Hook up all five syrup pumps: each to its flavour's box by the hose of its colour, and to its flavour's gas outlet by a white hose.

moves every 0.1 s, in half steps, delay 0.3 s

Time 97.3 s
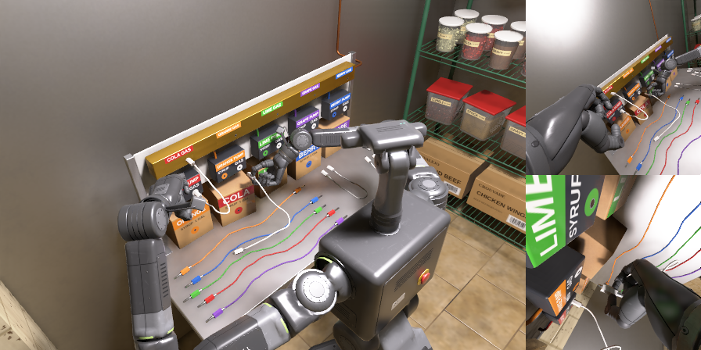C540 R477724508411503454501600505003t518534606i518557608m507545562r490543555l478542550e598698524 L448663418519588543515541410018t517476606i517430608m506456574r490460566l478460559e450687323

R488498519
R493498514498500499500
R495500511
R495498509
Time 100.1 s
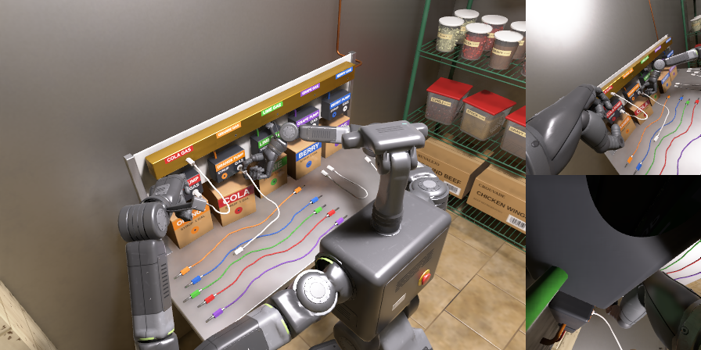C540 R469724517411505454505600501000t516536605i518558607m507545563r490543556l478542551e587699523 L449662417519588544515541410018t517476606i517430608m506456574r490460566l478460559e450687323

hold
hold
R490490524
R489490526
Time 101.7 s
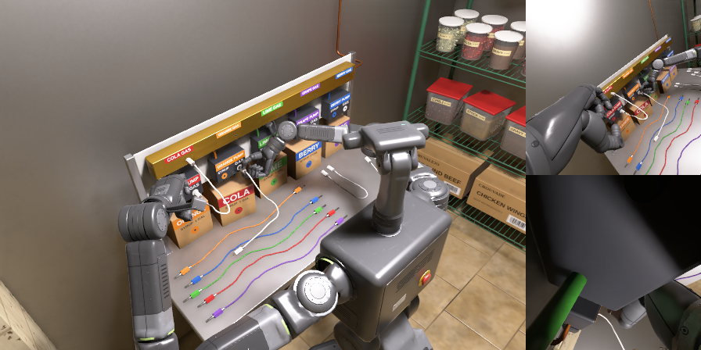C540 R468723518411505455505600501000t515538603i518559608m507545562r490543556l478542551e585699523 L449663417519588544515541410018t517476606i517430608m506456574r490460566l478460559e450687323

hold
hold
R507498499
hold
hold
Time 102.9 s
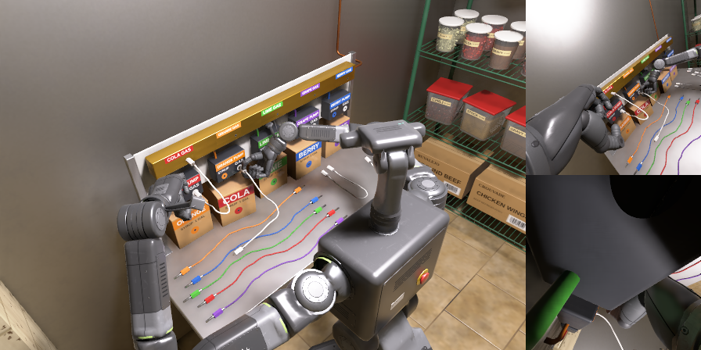C540 R468724518411505455504600502000t516536604i519559609m507545562r490543556l478542551e587699523 L448663418519588543515541410018t517476606i517430608m506456574r490460566l478460559e450687323

R516498499t501497499i500501499
R527498500t500491502i499508499m500499504r500499504l501498502
R536496500t500489503i498511499m500499506l500499502
R543496495t500493502i499508500m500500507r500497504l501498505
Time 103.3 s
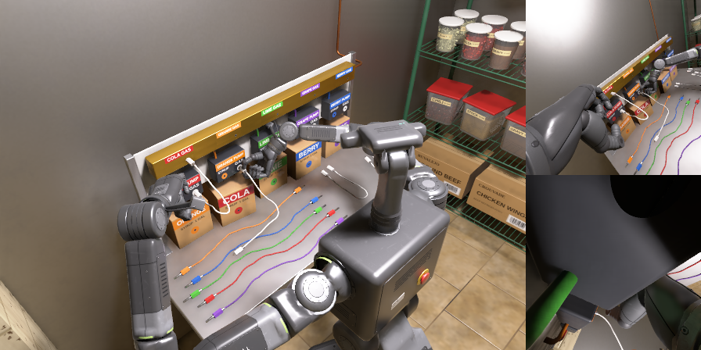C540 R468724518411505455504600502004t516534604i518561609m507545562r490543556l478542551e587699523 L448663418519588543515541410018t517476606i517430608m506456574r490460566l478460559e450687323

R545496487i500502500m500500506r500499505
R541496478m500500505r500499505
R539496468m500499504r500500504l500500502
R539494455500498500500l500500502
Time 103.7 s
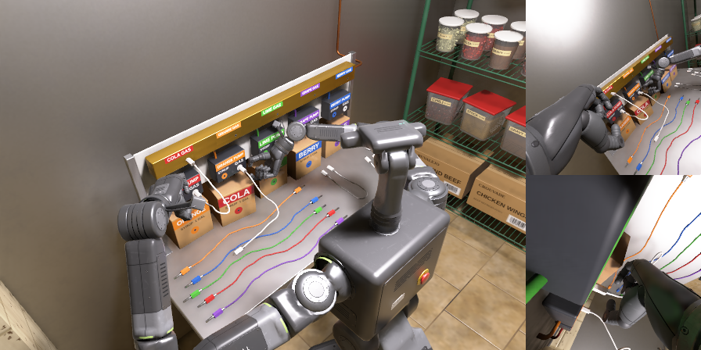C540 R476723517411505455504600502019t516524607i517571608m507544569r490541560l478540555e594699524 L448663418519588543515541410018t517476606i517430608m506456574r490460566l478460559e450687323

R539492446503496499500r500500502e536482500
R530492446512490495500l500500502
R520492452520482492500
R513496453523476490500
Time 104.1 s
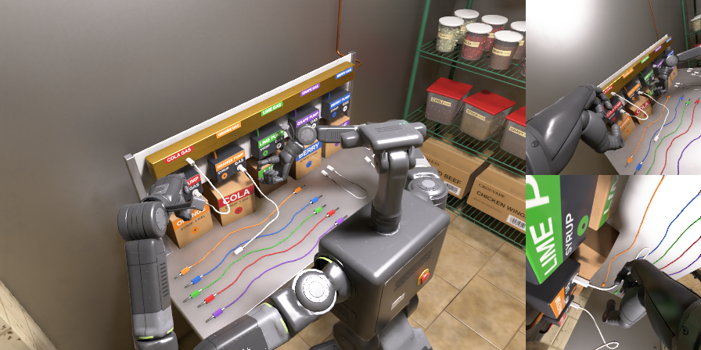C540 R484723509411505454504600502018t516524607i517570608m507543574r490540565l479539558e603698524 L448663418519588543515541410018t517476606i517430608m506456574r490460566l478460559e450687323

R509498455524476488500
R506500458527474487500
R503500459529474488500
R503502459529474488500
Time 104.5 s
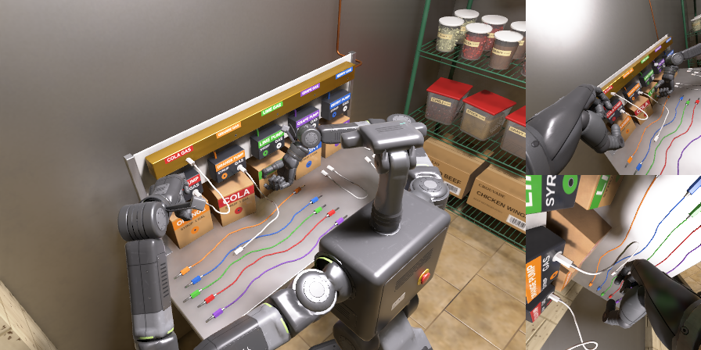C540 R488722499418517445509598517018t516524607i517570608m507543574r490540566l478539560e604693525 L448663418519588543515541410018t517476606i517430608m506456574r490460566l478460559e450687323

R501504462526476489500
R499506463526474489500
R499506463526474489500
R498508465529474488500
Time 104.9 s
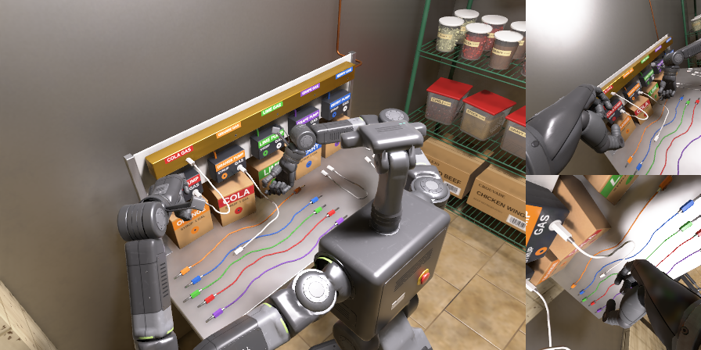C540 R489724490432536436512591539018t516524607i517570608m507543574r490540566l478539560e597688524 L448663418519588543515541410018t517476606i517430608m506456574r490460566l478460559e450687323

R496508464529476488500
R495510466526476489500e446470483
R495512466526474489500e445470481
R494514468529474488500e444470478
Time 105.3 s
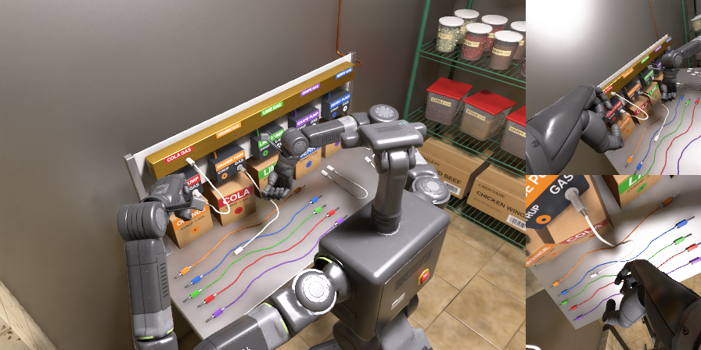C540 R489726482448554434511581558018t516524607i517570608m507543574r490540566l478539560e588682523 L448663418519588543515541410018t517476606i517430608m506456574r490460566l478460559e450687323

R493516465529476488500
R492518467526476489500
R491518469526474489500
R491520470529474488500
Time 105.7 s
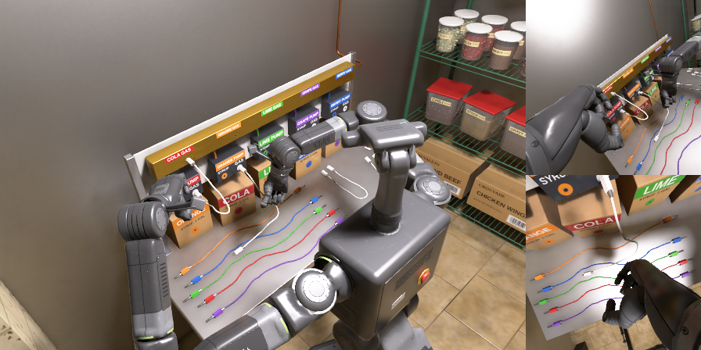C540 R488729476463569438506569573018t516524607i517570608m507543574r490540566l478539560e577676519 L448663418519588543515541410018t517476606i517430608m506456574r490460566l478460559e450687322

R489520469529474488500
R489524469528476490500
R489524469526476489500
R487526473526476489500
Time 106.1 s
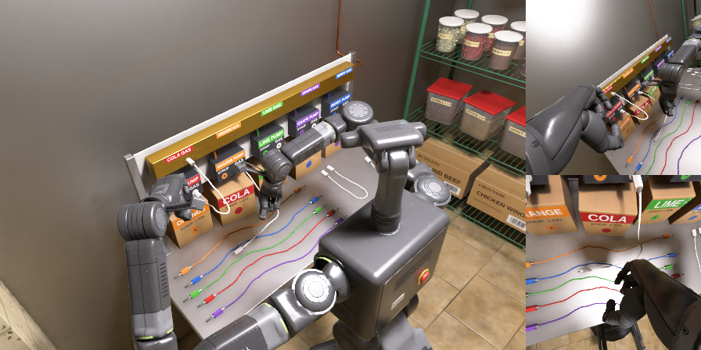C540 R486735469482585450495550586018t516524607i517570608m507543574r490540566l478539560e565672513 L448663418519588543515541410018t517476606i517430608m506456574r490460566l478460559e450687323

R486528475528474490500
R486530475529474488500
R483530476529476488500e443524453
R481534479528476490500e447546459
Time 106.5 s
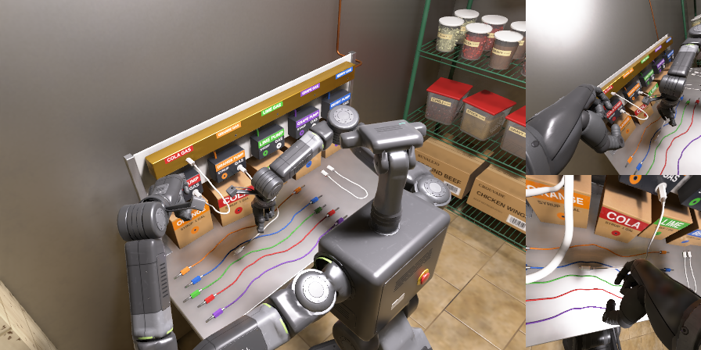C540 R484741463498594465483534593018t516524607i517570608m507543574r490540566l478539560e552670505 L448663418519588543515541410018t517476606i517430608m506456574r490460566l478460559e450687323

R481536481526476489500e453558465 Le501502498
R478536486526476489500e456554459
R475538492525476490500e462550460
R472540497522478491500e466546460
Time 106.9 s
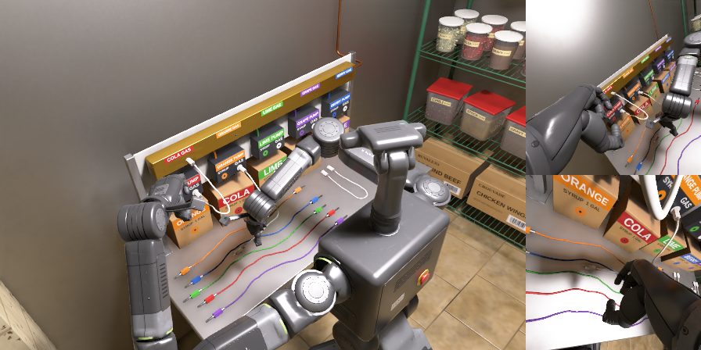C540 R480748459511598486468517593018t516524607i517570608m507543574r490540566l478539560e541675495 L448663418519588543515541410018t517476606i517430608m506456574r490460566l478460559e450687323

R469540504520480492500e470552462
R461540518516486495500e483558476
R457538532508492497500e490562484
R461528536e496556491
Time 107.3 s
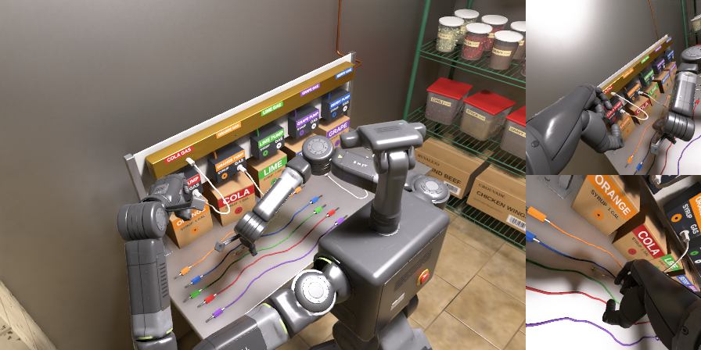C540 R474756458519598506453504588018t516524607i517570608m507543574r490540566l478539560e533685487 L448663418519588543515541410018t517476606i517430608m506456574r490460566l478460559e450687323

R472516533502500501500e502542496
R485504520e500524496
hold
hold
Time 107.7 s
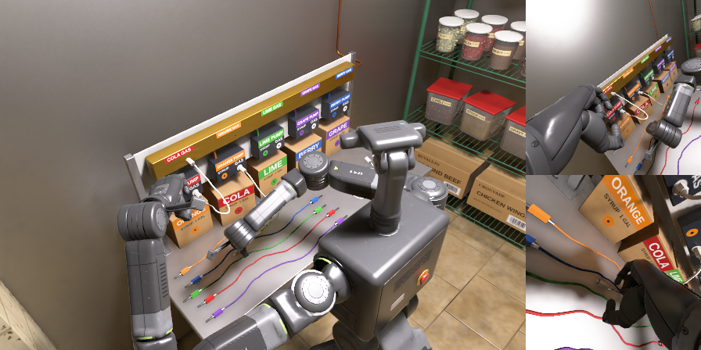C540 R466764464522597512449501586018t516524607i517570608m507543574r490540566l478539560e531697484 L448663418519588543515541410018t517476606i517430608m506456574r490460566l478460559e450687323

hold
hold
R504504509495498504500
R505510516493496510500e521520529
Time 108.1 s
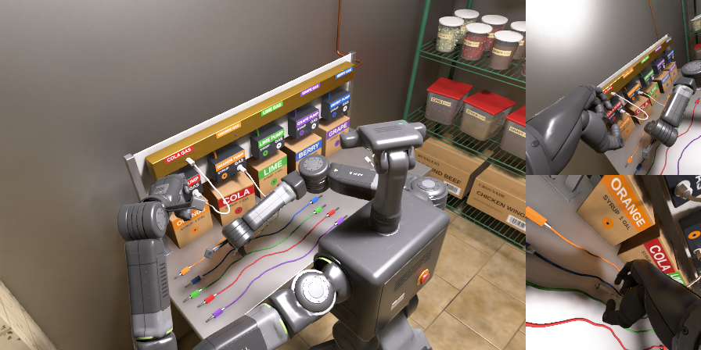C540 R465764466521597513449500586018t516524607i517570608m507543574r490540566l478539560e531700484 L448663418519588543515541410018t517476606i517430608m506456574r490460566l478460559e450687323

R508512520491494513500e530532538
R507512517490494515500e534536538
R506510514490494515500e533536533
R505510512490494515500e531534527
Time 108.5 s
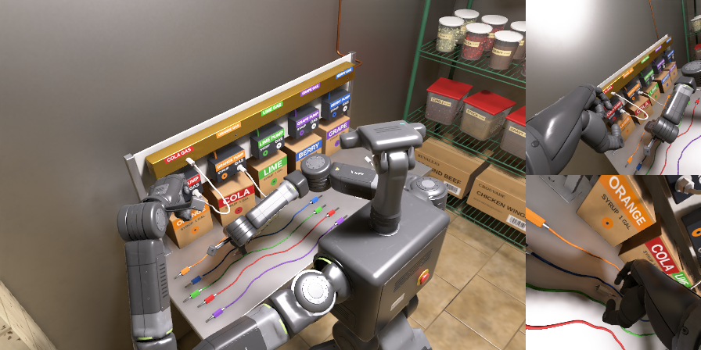C540 R465765467518598511448500585018t516524607i517570608m507543574r490540566l478539560e533702487 L448663418519588543515541410018t517476606i517430608m506456574r490460566l478460559e450687323

R504510509490494515500e530530525
R504510509490494515500e529530522
R505510507491494513500e528532519
R505512507491496513500e529530517
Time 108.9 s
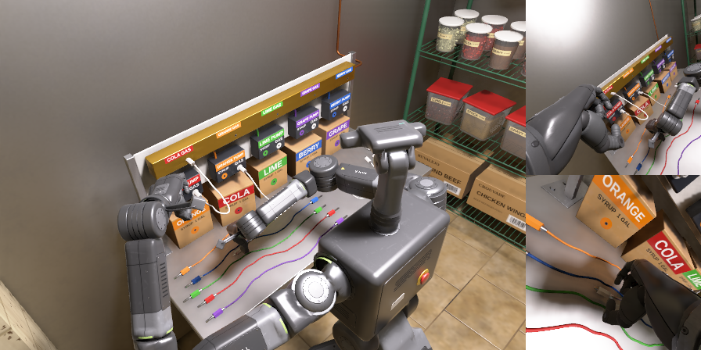C540 R465768470506600503443500582018t516524607i517570608m507543574r490540566l478539560e540709494 L448663418519588543515541410018t517476606i517430608m506456574r490460566l478460559e450687323

R505518507492496512500e526526516
R505526507493496510500
R503528504
R502524501
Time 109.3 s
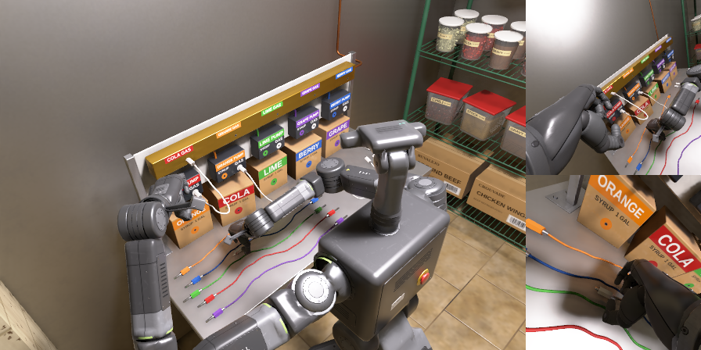C540 R466771471496600497440500580018t516524607i517570608m507543574r490540566l478539560e547716499 L448663418519588543515541410018t517476606i517430608m506456574r490460566l478460559e450687323

R500514500
hold
hold
hold
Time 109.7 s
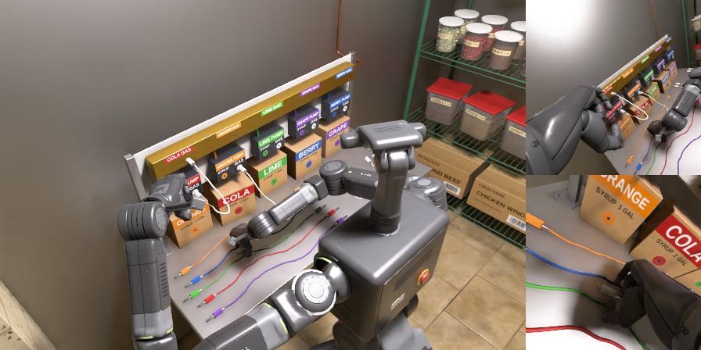C540 R466776472493600494439500579018t516524607i517570608m507543574r490540566l478539560e550720500 L448663418519588543515541410018t517476606i517430608m506456574r490460566l478460559e450687323

Rt501505500i500495500
hold
Ri501495500
Ri501495500
Rt500501500i500495500
Rt500502500i500495500
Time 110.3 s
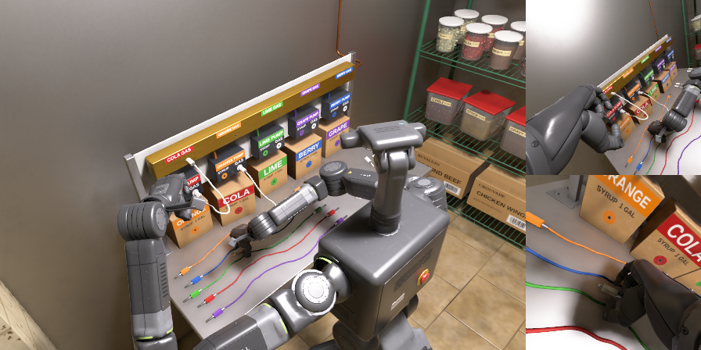C540 R466777472493600494439500579013t517527607i517567608m507543574r490540566l478539560e550720500 L448663418519588543515541410018t517476606i517430608m506456574r490460566l478460559e450687323

Rt500503500i500495500
Rt500503500i501495500
Ri500499500
Rt500501498i500498498r500500499
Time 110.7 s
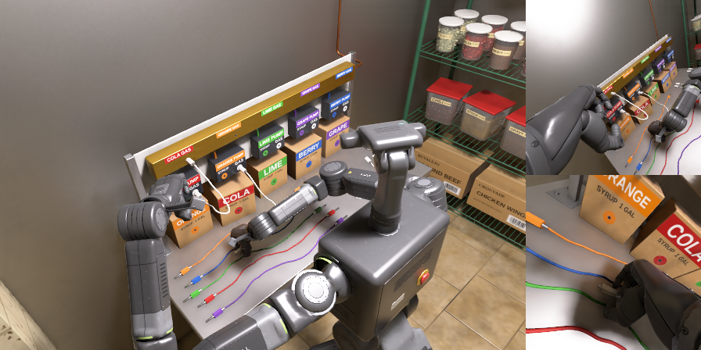C540 R466777472493600494439500579007t517530607i518561608m507543574r490540566l478539560e550720500 L448663418519588543515541410018t517476606i517430608m506456574r490460566l478460559e450687323

Rt501503497i501496497m500500498r500500497l501500498
Rt501505497i501494496m500500497
Rm500500497r500500497l501500497
Rt500505498i501493497m500500497r500500497
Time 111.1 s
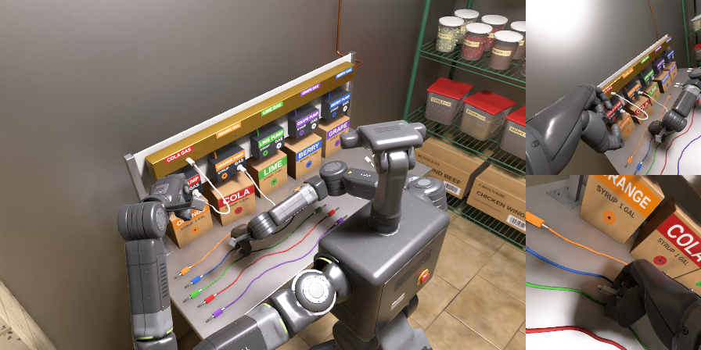C540 R466777472493600494439500579005t517532607i518559609m507543574r490540566l478539560e550720500 L448663418519588543515541410018t517476606i517430608m506456574r490460566l478460559e450687323

R504502502497500505500m500500497r500500497l501500497
R504506502492500512500m500500497r500500497
R504510502488500514500m500500497r500500497l500500498
R502510501487500516500m500500497r500500497l500500498
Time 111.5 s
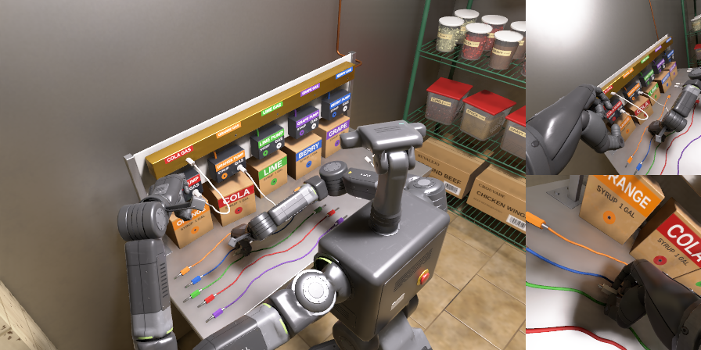C540 R466777472493600494439500579003t518533606i518558607m507543570r490540562l479539557e550720500 L448663418519588543515541410018t517476606i517430608m506456574r490460566l478460559e450687323

R502512501489500512500
R502510501495500506500m500500497r499501498l500501498
hold
hold
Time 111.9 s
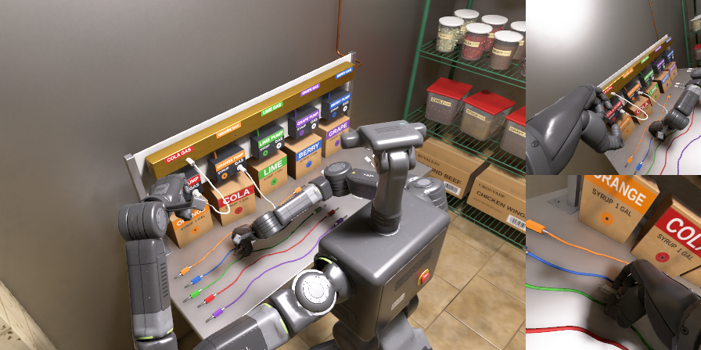C540 R465778472483598488439500579002t518533606i518558607m507543566r491540559l479539554e555723502 L448663418519588543515541410018t517476606i517430608m506456574r490460566l478460559e450687323

Ri501494498m500501499r500502499l500501499
Rt499506497i501492497
Rt500511494i502488494m500501500l500501500
Rt501512494i503487494
